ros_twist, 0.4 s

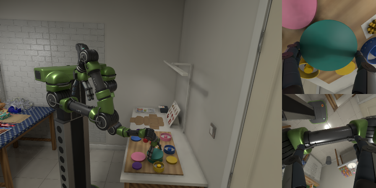R 271 -206 1459, 0 0 -100, 100 0 0, 126, tips 0 -75 146, 12 74 147, -12 74 147. L 521 324 871, 3 9 -100, 25 96 10, 126, tips 0 77 144, 12 -78 144, -12 -78 144. Base. Camera 1042 -834 1742, -49 83 -27, 85 52 4

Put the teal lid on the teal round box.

right_twist: {linear: {x: 0.000, y: 0.000, z: 0.000}, angular: {x: 0.00, y: 0.00, z: 0.00}}
right_gripper: {position: 0.126}
right_thumb: {thumb_x: 0.000, thumb_y: 0.000, thumb_z: 0.000}
right_index: {index_x: 0.000, index_y: 0.000, index_z: 0.000}
right_middle: {middle_x: 0.000, middle_y: 0.000, middle_z: 0.000}
left_twist: {linear: {x: 0.003, y: 0.012, z: -0.007}, angular: {x: 0.00, y: 0.00, z: 0.00}}
left_gripper: {position: 0.122}
left_thumb: {thumb_x: 0.000, thumb_y: 0.000, thumb_z: 0.000}
left_index: {index_x: 0.000, index_y: 0.003, index_z: 0.001}
left_middle: {middle_x: 0.000, middle_y: 0.000, middle_z: 0.000}
cmd_vel: {linear: {x: 0.000, y: 0.000}, angular: {z: 0.000}}
